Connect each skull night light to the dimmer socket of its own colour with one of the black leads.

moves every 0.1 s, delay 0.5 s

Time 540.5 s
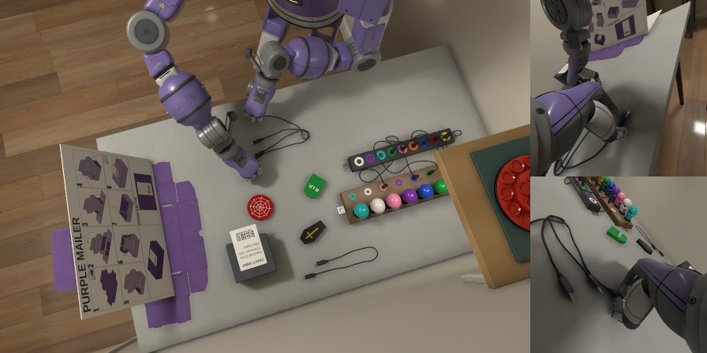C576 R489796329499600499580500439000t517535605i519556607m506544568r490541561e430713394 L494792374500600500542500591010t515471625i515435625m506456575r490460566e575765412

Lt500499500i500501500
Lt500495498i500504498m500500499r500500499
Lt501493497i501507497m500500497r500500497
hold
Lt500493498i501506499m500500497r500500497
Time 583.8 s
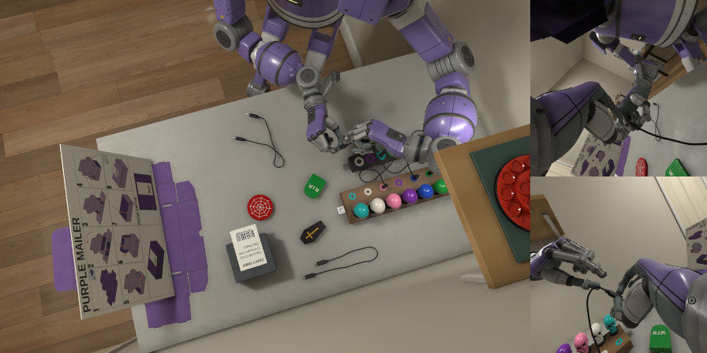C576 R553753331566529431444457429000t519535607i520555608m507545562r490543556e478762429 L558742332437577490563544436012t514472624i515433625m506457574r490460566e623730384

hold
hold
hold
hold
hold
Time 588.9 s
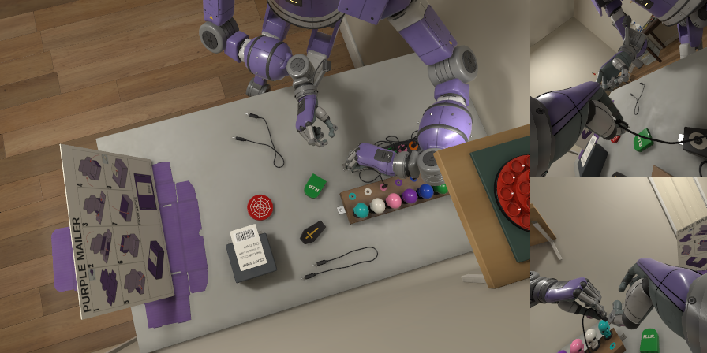C576 R544747336565531430441463429011t518528607i518565608m507544574r490540566e466761427 L563758317467594491585525453000t514464624i516445625m506455563r490458556e620725373

L500515499
L500507501
hold
hold
hold
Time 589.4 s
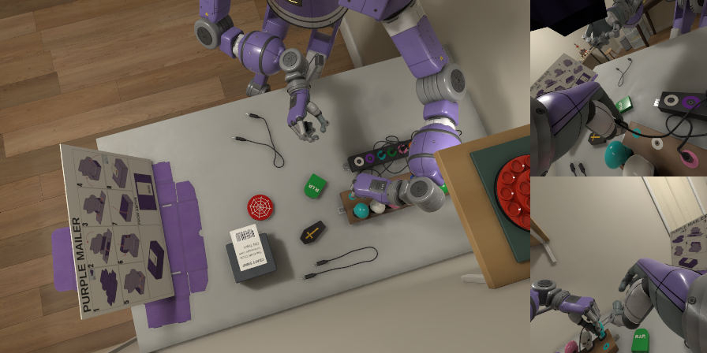C576 R539747338564531430439465429011t518528607i518565608m507544574r490540566e464761430 L569775306490599496591507460000t514464624i516445625m506455563r490458556e612727365

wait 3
L498502500498500497500
L496504500497500494500
L497506500498500495500
L499507499
L500509500
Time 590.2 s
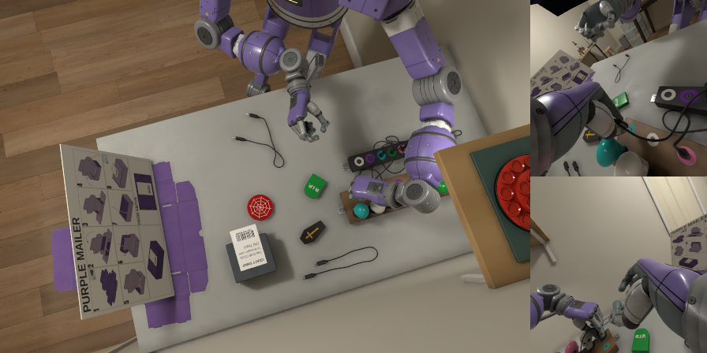C576 R539747338564531430439465429011t518528607i518565608m507544574r490540566e464761430 L569778307490599495591507460000t514464624i516445625m506455563r490458556e611728366

L500508500
L501505500
hold
hold
L500503501t503479492i504520492
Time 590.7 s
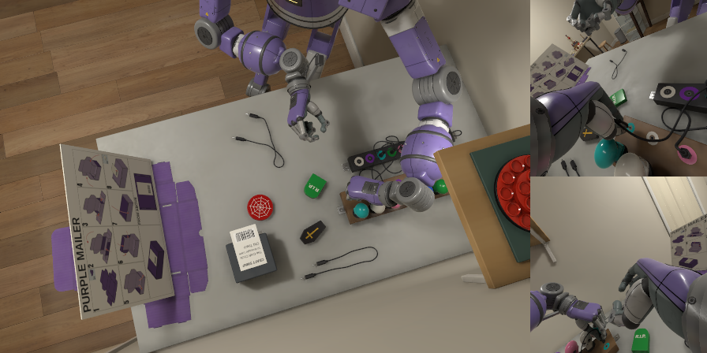C576 R539747338564531430439465429011t518528607i518565608m507544574r490540566e464761430 L568781306496600492592500460000t514464624i516445625m506455563r490458556e611729366

L501505501t505468485i506530484m500500501
L501506501t505464482i507533481
L501507501i507534480r500499500
L501508501t506464482m500500499
L501509501i507535479
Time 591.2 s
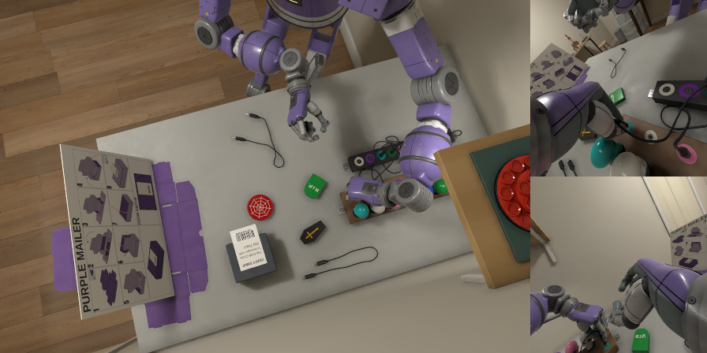C576 R539747338564531430439465429011t518528607i518565608m507544574r490540566e464761430 L568782306496600492592500460000t514464624i516445625m506455563r490458556e611729366

L501510501
R500500499 L502511500
hold
hold
L501507501
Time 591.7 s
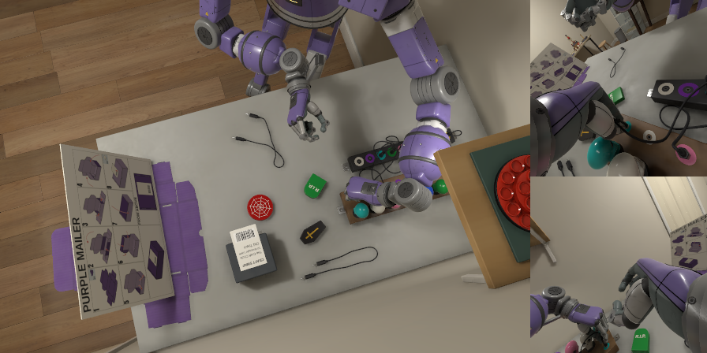C576 R539747339564531430439464429011t518528607i518565608m507544574r490540566e464761430 L568783307496600492592501460000t513463624i517445625m507455563r490457556e611729366

hold
L501506500t508465482i507535480
L500502500t506474488i504525487m500500502r500501502
L500499500500500500500t505494497i501506496m500501507r500501505
L500499500t504508501i499491500m500500507r500503507
L500499500t503510501i498489500m500501509r500502508
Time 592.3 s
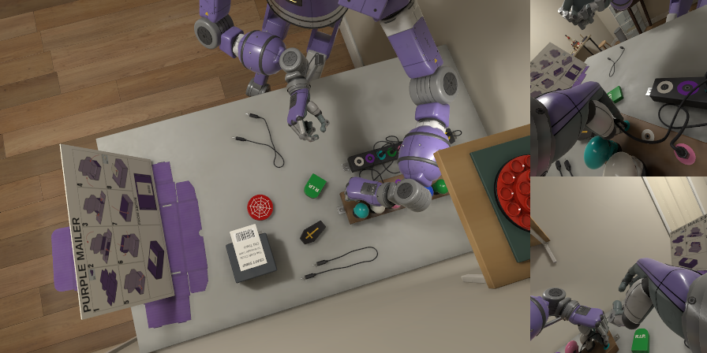C576 R539747339564531430439465429011t518528607i518565608m507544574r490540566e464761430 L568785307496600492592501460000t512462624i517445625m507455562r490457556e610730366

Lt503510501i498489501
L500498500t501506500i499494500
R498502500501500502500 L500493500t500501500i500499500
R494504501503500504500 L500486500i500501500
R485508504507499507500e482495497 L499477502500500501500
R477513506511498511500e473492496 L497470504499501502500
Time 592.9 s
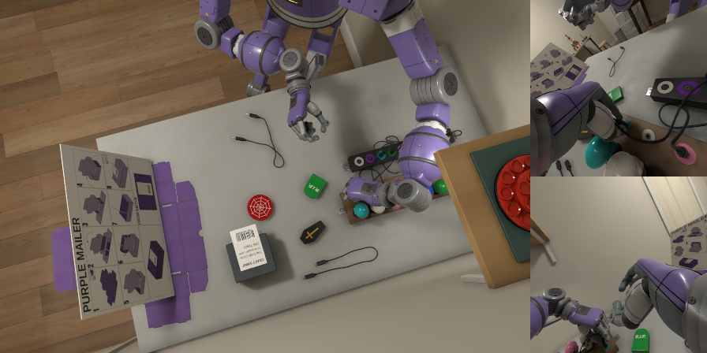C576 R539746338564531430439464429011t518528607i518565608m507544574r490540566e464761430 L568784307496600492592501460009t515470624i516436625m507456572r490460564e611730366

R470516507514498514500e467489495 L494470508499502504500
R465518508515498516500e465487495 L491475512499503506500
R463519509515498516500e465485496 L489481515500504508500
R461520509515498516500e467483496 L488485517499505509500
R460520509516498517500 L485488520499505510500
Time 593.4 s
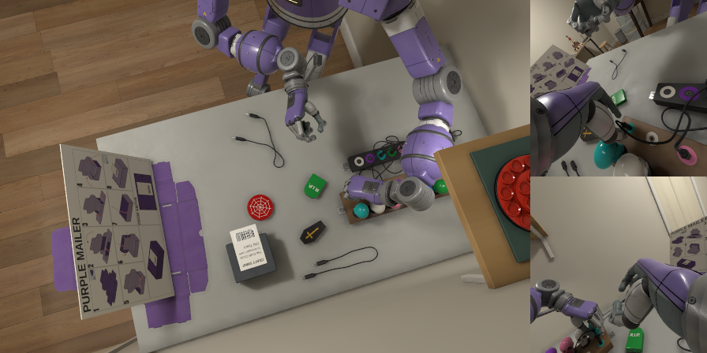C576 R535749339562541433443465426011t518528607i518565608m507544574r490540566e457759429 L568777307495600492592501460013t515473624i515434625m507457574r490460566e613727367

R460520509516498517500 L483491522499506510500
R461520508515498516500 L482493523499506510500
R462521508515498516500e476481496 L482494524499505511500
R462522508516498517500e479481494 L480495526498506512500
R463522508516498517500e483484495 L479495527498507512500
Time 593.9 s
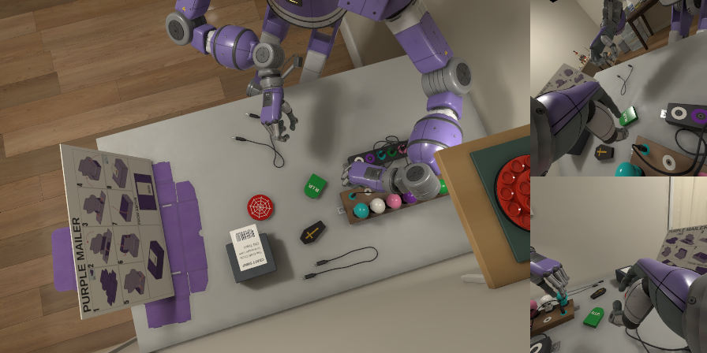C576 R515761345548573451455472415011t518528607i518565608m507544574r490540566e439751427 L562765314482598490588512454013t515473624i515434625m507457574r490460566e618726372

R465524507516498517500e488487494 L477494530498507513500e501511516
R469526506515498516500e492489493 L477494530498507514500e500512517
R475527505513498514500 L478493529498507514500
R483526504510499510500 L481492525499507513500
R491521502505500506500 L487492517499505509500
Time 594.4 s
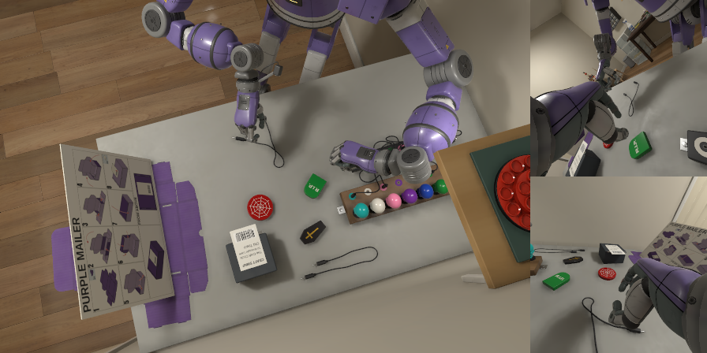C576 R493773351523594477465486408011t518528607i518565608m507544574r490540566e427742426 L551761328462592490578527444013t515473624i515434625m507457574r490460566e620730380

R497516501502500502500 L492495510500503506500
R500508500 L496497505500502503500
R500502500
hold
R500500500
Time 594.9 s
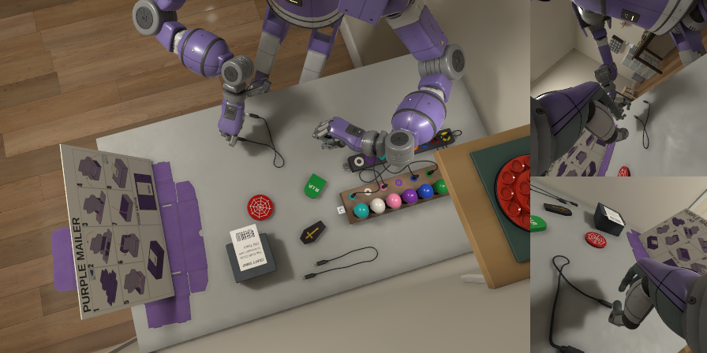C576 R479786354501600500469500405011t518528607i518565608m507544574r490540566e426740424 L539757342440580493563541434013t515473624i515434625m507457574r490460566e619737387

hold
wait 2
R500502500
R501505499
R502509499
R502511499
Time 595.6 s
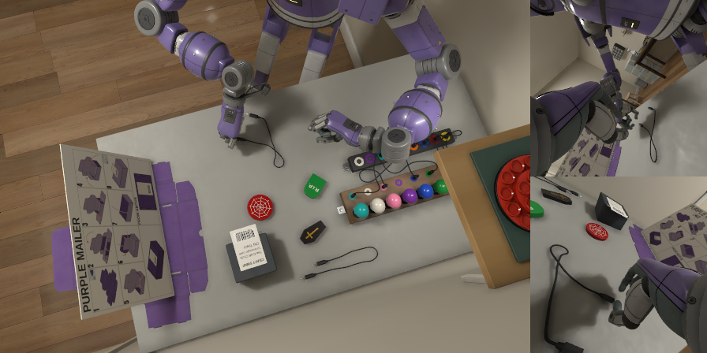C576 R479789355500600500469500405011t518528607i518565608m507544574r490540566e426740424 L537755344437578495560543433013t515473624i515434625m507457574r490460566e619737388

R502513500
R502514500
R501510500
R500506500
hold
Rt500501499
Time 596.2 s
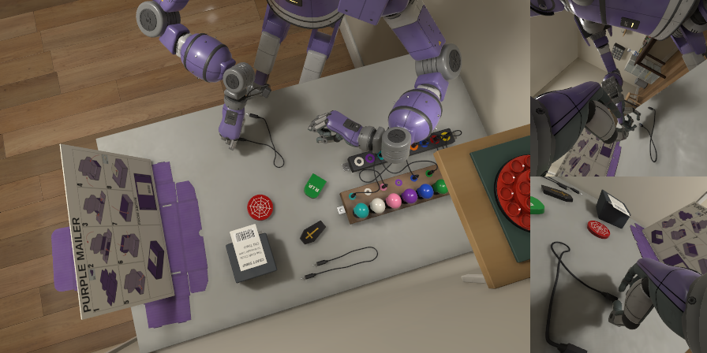C576 R480793354500600500469500405011t518528607i518565608m507544574r490540566e428742425 L537755344437578495560543433013t515473624i515434625m507457574r490460566e619737388

Ri499501500
hold
Rt500503500i500498500
Rt500505500i501496500
hold
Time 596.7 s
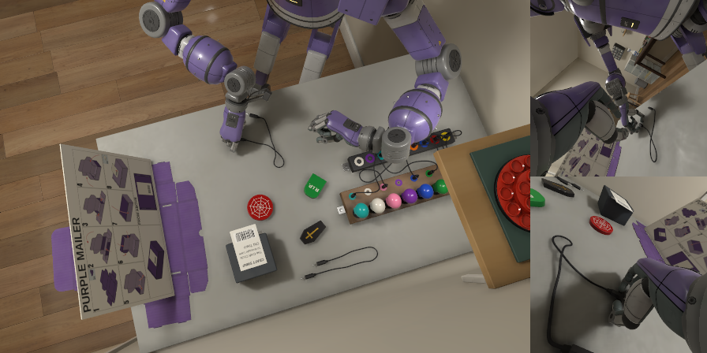C576 R480797354500600500469500405010t518529606i518565607m507544574r490540566e428743426 L537755344437578495560543433013t515473624i515434625m507457574r490460566e619737388

R500501500i500496501
Ri500496501
Rt500501500i500496501
Rt500502500i501496500
Rt500499500i500499500
Rt500503498i500496498m500500499r500500498
Rt501507496i501493496m500500497r500500497
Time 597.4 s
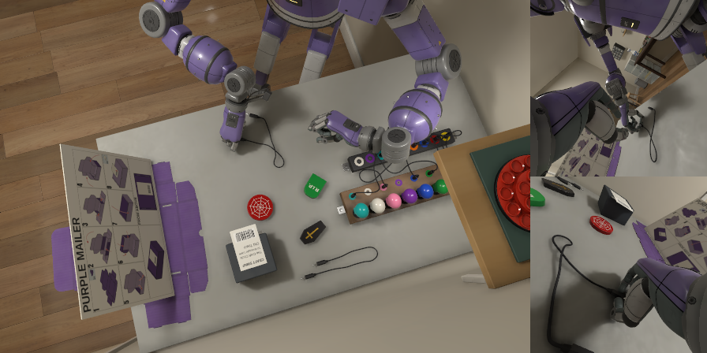C576 R480797354500600500469500405003t518534606i518560607m507544574r490540566e428743426 L537755344437578495560543433013t515473624i515434625m507457574r490460566e619737388

Rt501508496
R500500501t501506498i501494498m500500497r500500497
Rt500502499i500497499m500500497r500500497
R500500500m500500497
Rr500501498
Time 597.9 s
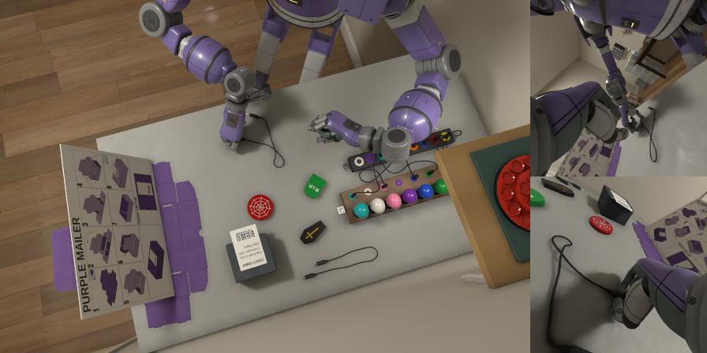C576 R480797354500600500469500405001t518535606i519557607m507544573r490540565e428743426 L537755344437578495560543433013t515473624i515434625m507457574r490460566e619737388

R500499500
R500494500
R501487499499500500500 L499500500
R504477499496500497500t501504499i501496499m500500501r500500501 L499499501499500501500
R509470499493500494500t501505499m499500500 L499497502499501502500
R516470499488500489500i501495498m500500499r500501500 L500495503499501503500
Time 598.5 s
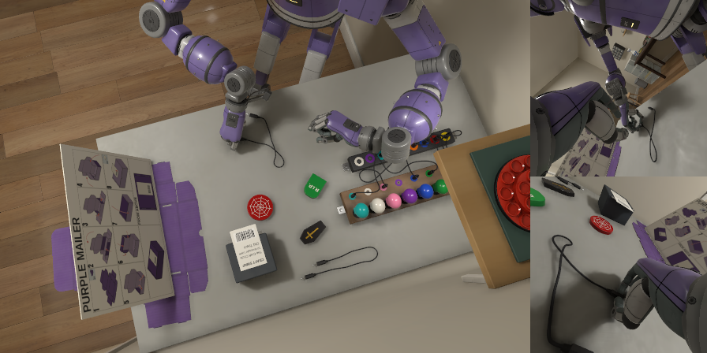C576 R480797354500600500469500405001t518535606i519557607m507544568r490541560e428743426 L537755344437578495560543433013t515473624i515434625m507457574r490460566e619737388

R523475498484500485500t500506498i501494497r500501498e497504515 L501494503499501503500
R528482497481500482500t500507497i501493496m500500498e501508518 L502493503499501503500
R531486497480500482500i501492496r500500498 L502493503
R532488497480500482500t500508496m500501498 L501494503499500502500
R533489496480500482500i502491495m500501498r500501498 L500495503499500502500
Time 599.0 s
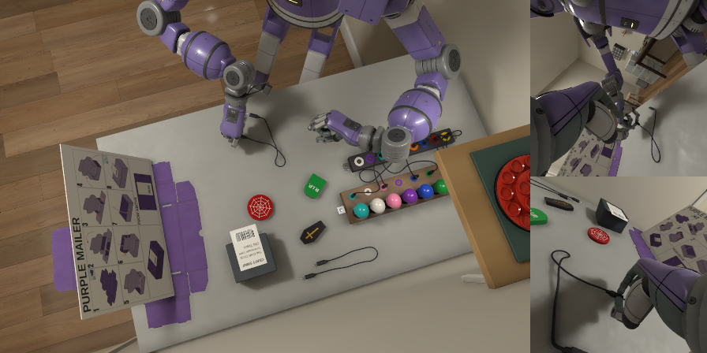C576 R483786354506600493469495405000t518536606i519557608m506544568r490541561e427742427 L537754345436577494558544432013t515473624i515434625m507457574r490460566e619738388

R533492496481500482500t501509495i502490494m500501498 L500497502499501502500
R534492496480500481500e526520520 L498498501500501502500
R532492496480500482500 L496500501500500502500
R531491496480500482500 L494503501499500502500
R527492497482500484500 L492507500
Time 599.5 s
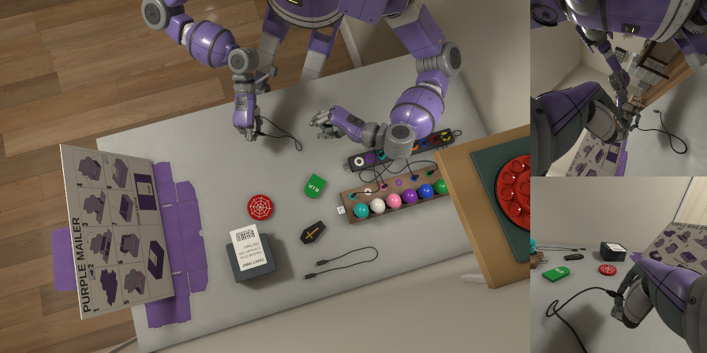C576 R500777350536584460464473411000t518536606i518556608m506544565r490542558e431750438 L538751346432573493556545430013t515473624i515434625m507457574r490460566e619738390

R522493497485500486500e531513513 L490509499
R515494498489500490500 L490509499
R508495499493500494500 L492508499
R503498499 L496505500
R501499499499500499500
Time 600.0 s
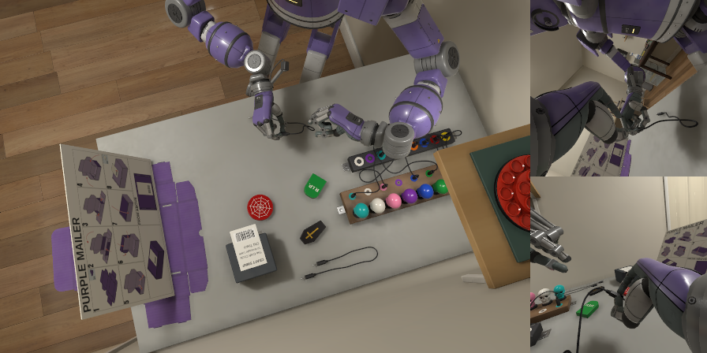C576 R518771347558550436452457423000t518536606i518556608m506545564r490543557e448760449 L536751347430571493554546429013t515473624i515434625m507457574r490460566e618740390

hold
hold
hold
hold
hold
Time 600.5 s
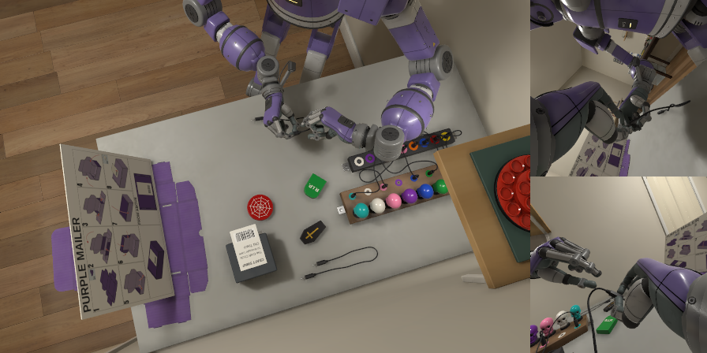C576 R524768346563533430447453430000t518536606i518556608m506545564r490543557e454762450 L532755346430571493554546429013t515473624i515434625m507457574r490460566e616742390

L498502500501500501500
L496505500503499501500
L492509499506496500500
L490512497508495500500
L489515499508495501500
L490516502507495501500
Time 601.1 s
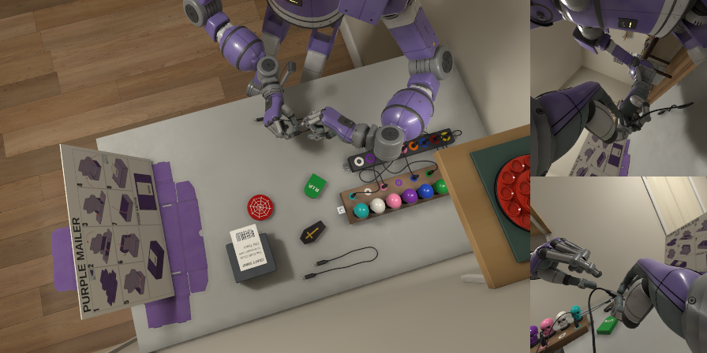C576 R524768346564533430447453430000t518536606i518556608m506545564r490543557e454762450 L532755347430571493553547429013t515473624i515434625m507457574r490460566e615742390

L493513504505497500500
L497508505
L499504503
hold
hold
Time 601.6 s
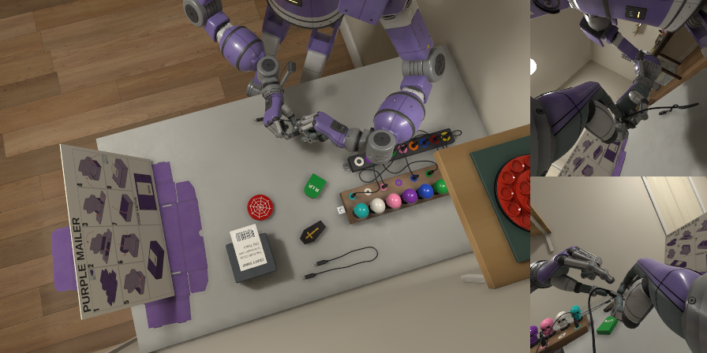C576 R523768346563533430447453430000t518536606i518556608m506545564r490543557e454762450 L527762346429570497558555440013t515473624i515434625m507457574r490460566e612746391

hold
Lt500495500i500504500
hold
Lt500495500i500505500
Lt499495500i500505500
Lt499496500i500505500
Lt500495500i501505500
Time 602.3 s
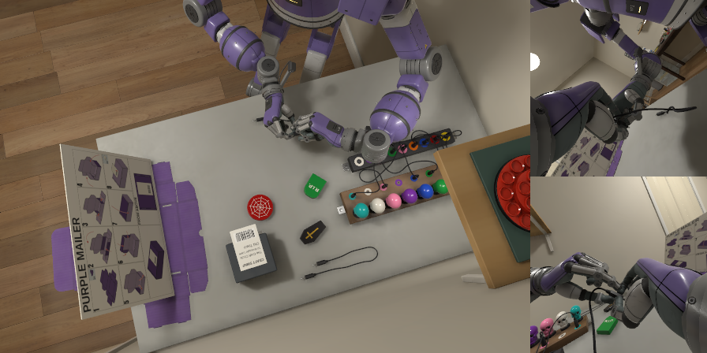C576 R523768346564533430447453430000t518536606i519556608m506545564r490543557e454762450 L526764348429571498558556442013t515473624i515434625m507457574r490460566e611747393

Lt500500499i500505500
Lt500501500i500505500
Rt500509496i502490493m500500499r500500499 Lt501494498i501504498
Lt501486496i502509496m500500498r500500498
Lt502480493i503514493m500500497r500500497
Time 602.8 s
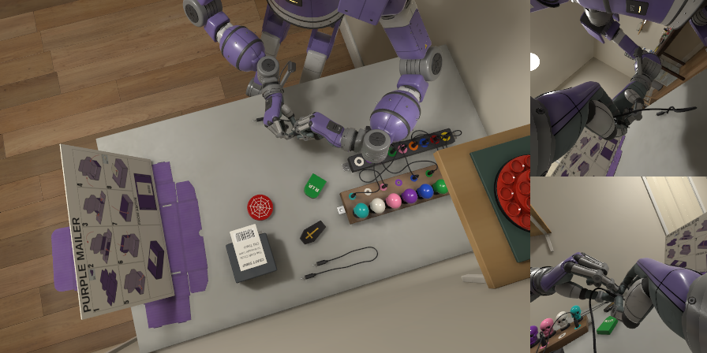C576 R523768346564533430447453430000t518536606i519556608m506545564r490543557e454762450 L526764348429571498558556442002t515466625i516441626m507457574r490460566e611746393

Li503516494m500500497
Lm500500497r500500497
Lt502483494m500500497r500500497
Li501516493m500500497
Lm500500497r500500497
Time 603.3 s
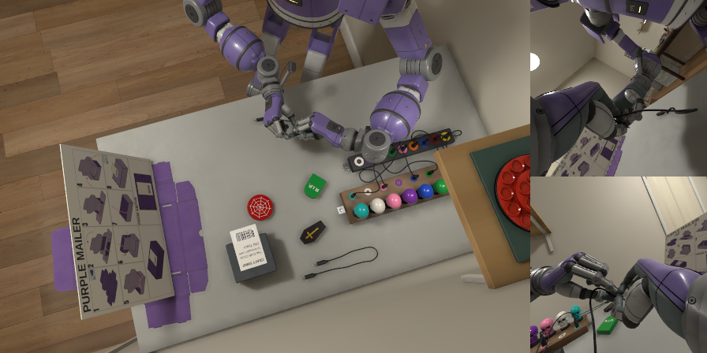C576 R524768346564533430447453430000t518536606i518556608m506545563r490543556e454762450 L526764348429571498559556442000t515464624i516444625m507456573r490460565e611746393

hold
Rt500504498i501495497 Lt503483494m500500497r500499497
Rt500499500i500499500 L500500500500499500500
Ri500501500
Rt500498500i500502500 Lm500499498r500499499
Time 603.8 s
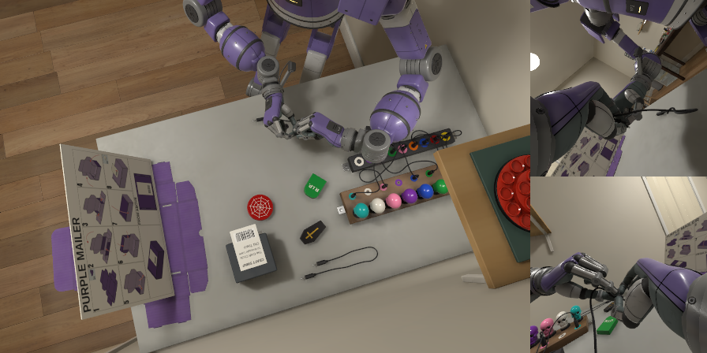C576 R523768346564533430447453430000t518536606i519556608m506545563r490543556e454762450 L526764348429571498558556442000t515464624i517444625m507456568r490460560e611747393

Rt500498500i500503500
Rt500497500i500503500
Rt500494500i499507499m500499504r500499504 Lr499499499
Rt500496500m500499506r500498506
Ri499504500m500500506r500497507
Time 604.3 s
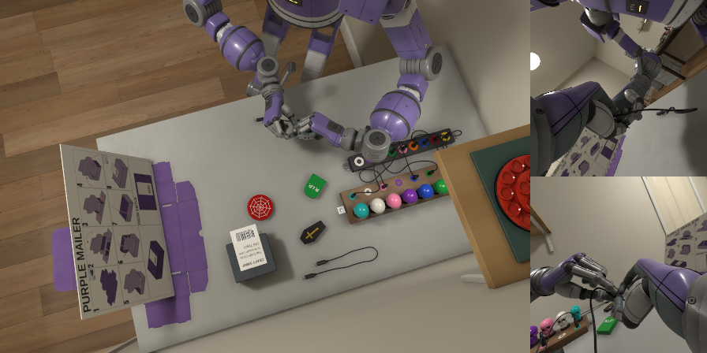C576 R523768346564533430447453430001t518535606i518557608m506545563r490543556e454762450 L526764348429571497559556442000t515464624i516444625m507456565r490459557e611747393

Rt500499500m500500506r500499505
Rm500500505r500500504
Rm500499504r500500503
Rm500500502
R500499500m500500501
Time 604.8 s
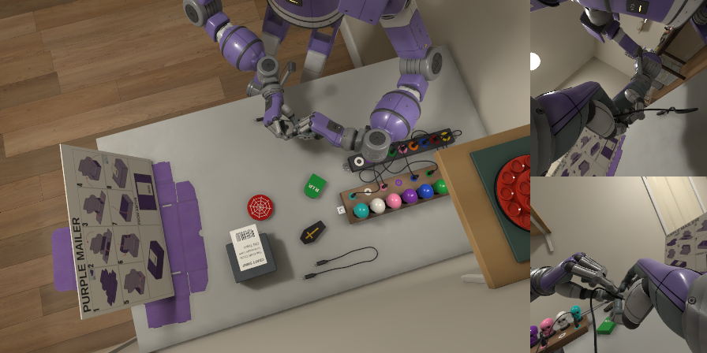C576 R523768346564533430447453430010t518530606i518564607m506544567r490541560e454762450 L526764348429571497559556442000t515464624i516444625m507455563r489457556e611747393

R497500502m500500501
R492503505
R487507513501500501500
R482511522503500503500
R480512528507499508500 L501500500501499499500
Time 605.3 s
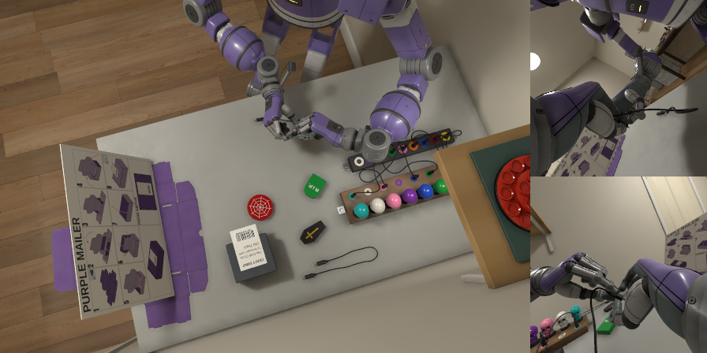C576 R524768346564533430447453430010t518529606i517565608m506544573r490540566e454762450 L526764348429571497559556442000t515464624i516444625m507455563r489457556e611747393

R482511529513499514500e472487517 L504501500502496498500
R486508527518499518500e470485504 L508501500503493497500
R487508526520498520500e471485494 L511502500504490496500
R486507523521497521500 L512503501505489496500
R485507520521497521500 L513503501506488495500
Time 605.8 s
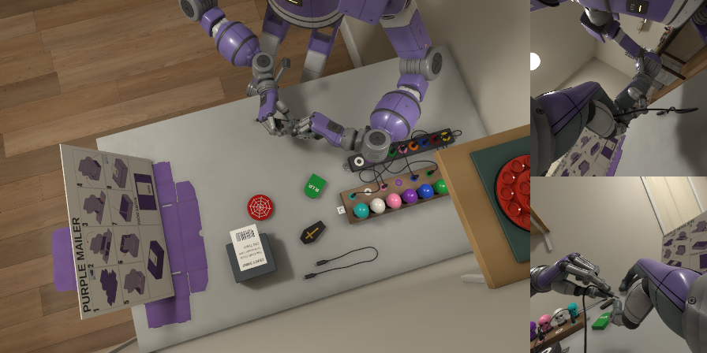C576 R517772353562537431449453428010t518529606i517565608m506543574r490540566e447759458 L526764348429571497559556442000t515464624i516444625m507455563r489457556e611746393

R484507517522498522500 L514503500506487495500
R481507515521498522500e493496475 L515504500506486495500
R479507512521497521500e495495472 L516504501506485494500e515487519
R476509508521497521500e498496471 L517503501507485493500
R475511503519498518500 L517503500507485494500
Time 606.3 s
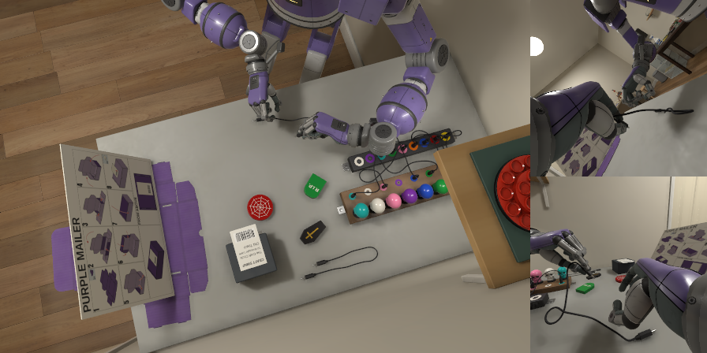C576 R508777368545576453465466413010t518529606i517565608m506543574r490540566e433753456 L531765348435576492571556457000t515464624i516444625m507455563r489457556e617744400

R475514500515499515500 L516504500507485494500
R480515498509500510500 L513503500506487495500
R488514499504500505500 L508502500504492497500
R494511499 L505501500502495498500
hold
